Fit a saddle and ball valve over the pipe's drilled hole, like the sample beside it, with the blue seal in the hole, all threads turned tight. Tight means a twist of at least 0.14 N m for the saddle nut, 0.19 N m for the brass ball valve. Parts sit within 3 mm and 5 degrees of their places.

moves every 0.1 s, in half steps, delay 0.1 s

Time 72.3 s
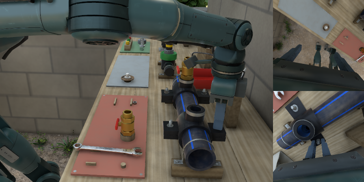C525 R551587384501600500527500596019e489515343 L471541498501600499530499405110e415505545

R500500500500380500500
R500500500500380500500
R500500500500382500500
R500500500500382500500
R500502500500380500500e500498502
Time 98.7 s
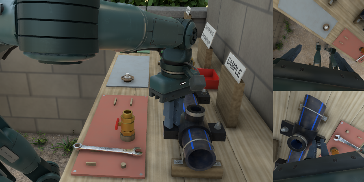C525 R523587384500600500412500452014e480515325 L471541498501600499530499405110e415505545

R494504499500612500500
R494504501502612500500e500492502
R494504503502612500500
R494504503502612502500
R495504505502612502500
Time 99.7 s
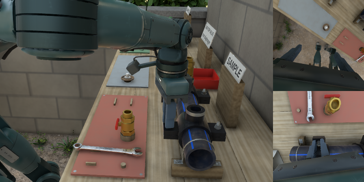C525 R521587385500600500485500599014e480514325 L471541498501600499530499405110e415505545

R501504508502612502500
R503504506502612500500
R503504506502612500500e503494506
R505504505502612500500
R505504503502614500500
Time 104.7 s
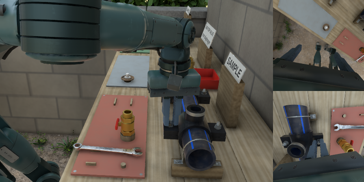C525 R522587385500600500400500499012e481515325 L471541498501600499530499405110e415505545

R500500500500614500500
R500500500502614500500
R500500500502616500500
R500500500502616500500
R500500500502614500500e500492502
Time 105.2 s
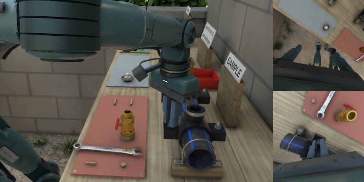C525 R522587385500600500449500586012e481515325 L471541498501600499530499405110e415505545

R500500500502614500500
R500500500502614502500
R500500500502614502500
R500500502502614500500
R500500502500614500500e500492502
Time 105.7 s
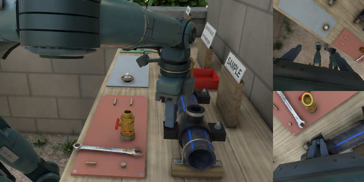C525 R522587385500600500548500587012e481514325 L471541498501600499530499405110e415505545

R500500502502614500500
R500500502502614500500
R500500502502614500500
R500500502502608500500e500494502
R500500502502568500500
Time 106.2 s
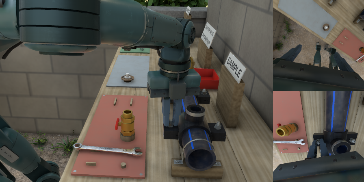C525 R522587385500600500600500503012e481513326 L471541498501600499530499405110e415505545

R500500502502526500500
hold
hold
R500500502502500500510
R500500502500500500507
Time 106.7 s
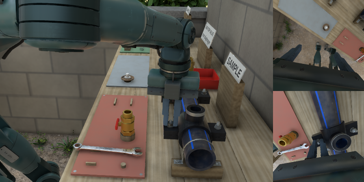C525 R522587385500600500598500482012e481512326 L471541498501600499530499405110e415505545

hold
R500502500500498500500
R500502498502490500500
R500500498500452500500
R500500500500408500500
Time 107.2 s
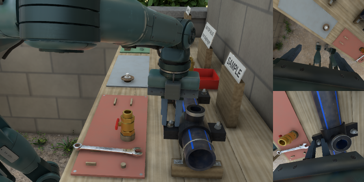C525 R522587386500600500599500484019e481512326 L471541498501600499530499405110e415505545

R500500500500384500500
R500500498500380498500e500500500
R500500500498380498500
R500500500498380498500
R500500500498380500500
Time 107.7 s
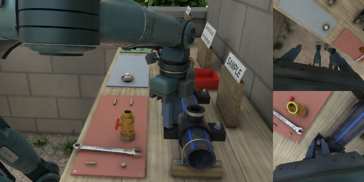C525 R522587385500600500560500580019e481513326 L471541498501600499530499405110e415505545

R500500498498380500500
R500500500500380500500e500500500
R500500500500380500500
R500500500500380500500
R500500500500380500500
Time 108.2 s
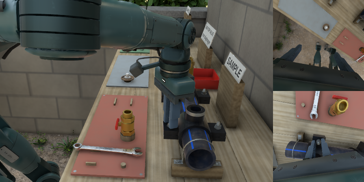C525 R522587385500600500457500590019e481514325 L471541498501600499530499405110e415505545

R500500500498382500500e500500500
R500500500498380498500
R500500502500380500500
R500500500500380500500e500500500
R502500500500380500500
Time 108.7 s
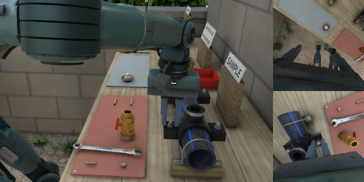C525 R522587385500600500400500504019e481515325 L471541498501600499530499405110e415505545

R500500500498380500500
R500500500498380500500
R500500500500380500500
R500500500500380500500e497498496
R500500500500380498500
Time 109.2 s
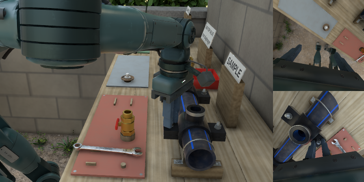C525 R522587385500600500441500419019e481516325 L471541498501600499530499405110e415505545

R500500502500380498500
R500500500498388500481
R500500498498430500500
R500500500500474500500
hold
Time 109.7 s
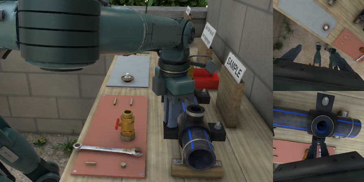C525 R522587385500600500533500406012e480517325 L471541498501600499530499405110e415505545

R500500500500508500500
R500500500500548500500e503492506
R500500500500592500500
R500500500500614500500
R500500500502620500500
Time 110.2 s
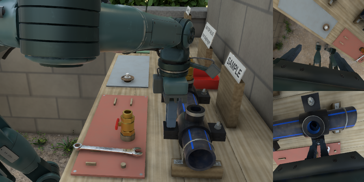C525 R522587385501600500490500400012e481516325 L471541498501600499530499405110e415505545

R500500500502620500500e500498500
R500500500502620500500
R500500500502620500500e500492502
R500500500502620500500
R500500500502620500500
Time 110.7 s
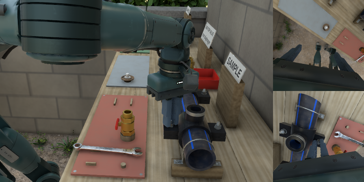C525 R522587385500600499407500463012e481515325 L471541498501600499530499405110e415505545

R500500500502620500500
R500500500502620500500e500498500
R500500500502620500500
R500500500502620500500
R500500500502620500500e500494502
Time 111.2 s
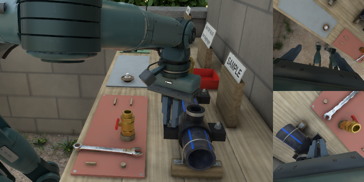C525 R522587385500600499418500557012e481515325 L471541498501600499530499405110e415505545

R500500500500620500500
R500500500500620500500
R500500500502620500500
R500500500502620500500e500492502
R500500500502620500500
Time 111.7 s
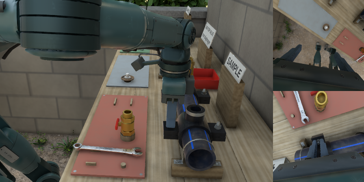C525 R522587385500600500523500597012e481514325 L471541498501600499530499405110e415505545

R500500500502620500500
R500500500502620502500
R500500500502620502500
R500500500502620500500e500494502
R500500500500612500500
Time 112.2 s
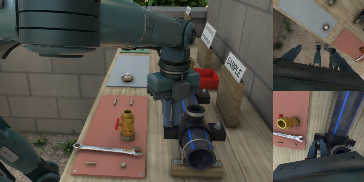C525 R522587385500600500597500524012e481514325 L471541498501600499530499405110e415505545

R500500500500570500500
R500500500500526500500
hold
hold
R500500500500500500510
R500500500500500500507
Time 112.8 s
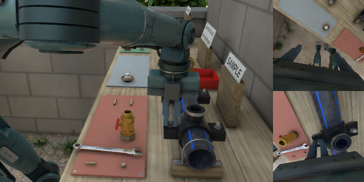C525 R522587385500600500598500482012e481513326 L471541498501600499530499405110e415505545

hold
hold
R500500500500492500500
R500500500500452500500
R500500500500408500500
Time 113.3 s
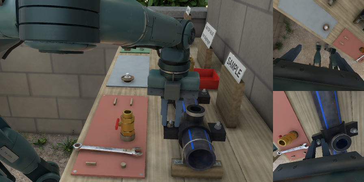C525 R522587385500600500599500484019e481513326 L471541498501600499530499405110e415505545

R500500500500386500500e500500500
R500500500500380500500
R500500502500380498500
R500500500498380498500
R500500500498380500500
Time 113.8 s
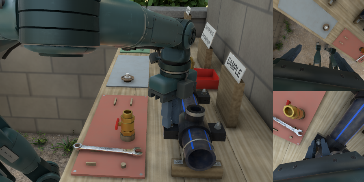C525 R522587385500600501569500572019e481514325 L471541498501600499530499405110e415505545

R500500500498380500500e500500500
R500500500500380500500
R500500500500380500500
R500500500500380500500e500500500
R500502500498380500500
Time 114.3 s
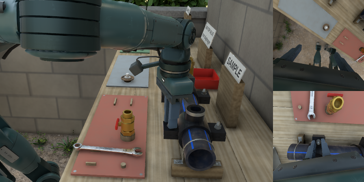C525 R522587385499600500478500598019e481515325 L471541498501600499530499405110e415505545

R500500500498380498500
R500500500500380500500
R502500500500380500500e497500496
R500502500500380500500
R500500500500380500500
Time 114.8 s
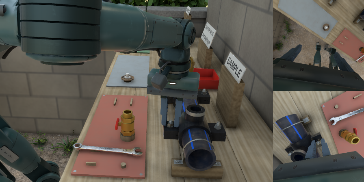C525 R522587385500600500403500525019e481515325 L471541498501600499530499405110e415505545

R500500500498380500500
R502500502498380498500e500498500
R500500502500380500500
R500500500500380500500
R500500498500380500500
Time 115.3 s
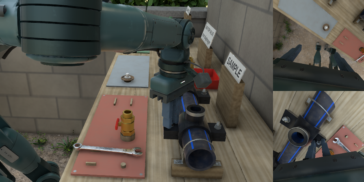C525 R522587385500600500441500419019e481516325 L471541498501600499530499405110e415505545

R500500500498380500500e500500500
R500500500498388500481
R500500502500428500500
hold
hold
